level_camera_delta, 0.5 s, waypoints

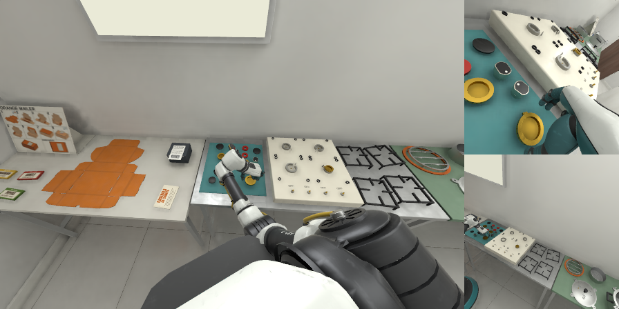R 101 704 457, 0 100 0, 97 0 25, 76, tips 15 2 124, 24 92 125, 6 92 125, -10 40 66, -21 39 59. Base. Head -26 49. Camera 760, 0 75 66, 100 0 0

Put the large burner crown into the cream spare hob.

R501532499500500500500t500500500i500501500m500501500r500499500l500500500 B500500500
